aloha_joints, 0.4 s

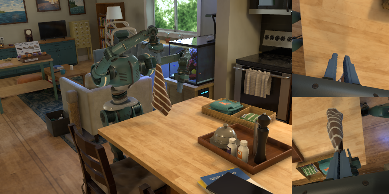R joints 127 6 -87 57 125 -104 -26, 454 22 423, 1 21 -98, -100 6 0, 2. L joints 108 53 -99 104 109 -83 -41, 453 203 178, 1 -21 -98, 100 -1 1, 15. Torso joints 459. Base. Camera 1922 -1151 843, -77 55 -33, 60 80 -5
[1.879, 0.921, -1.723, 1.808, 1.902, -1.453, -0.711, 0.13, 2.217, 0.101, -1.511, 0.989, 2.182, -1.820, -0.456, 0.02, 0.459, 0.000, 0.000, 0.000]

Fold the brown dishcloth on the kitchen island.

[1.881, 0.921, -1.722, 1.807, 1.904, -1.455, -0.711, 0.13, 2.285, 0.121, -1.538, 1.192, 2.237, -1.707, -0.094, 0.05, 0.458, 0.000, 0.000, 0.000]
